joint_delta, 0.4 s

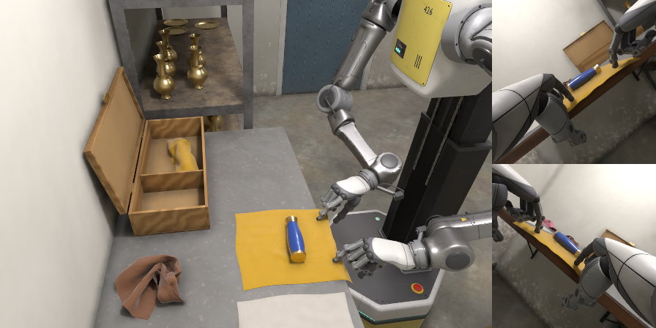R joints 32 -5 -104 78 -43 -82 105, 383 248 -13, 55 20 -81, 76 28 58, 46, tips 12 8 134, 16 95 135, 7 47 80, -11 44 71. L joints -36 37 -9 113 17 3 11, 381 414 -12, 57 -12 -81, -80 16 -58, 46, tips 12 -8 134, 17 -94 135, 7 -47 80, -11 -43 71. Torso joints 789. Base. Camera 709 925 742, -9 -78 -61, -99 12 0

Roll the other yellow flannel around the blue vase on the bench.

R500501502503506501495485t500500500i501488500m500500500r500500500 L499502500502500494501496t500500500i501508500m500500499r500500500 B500500500
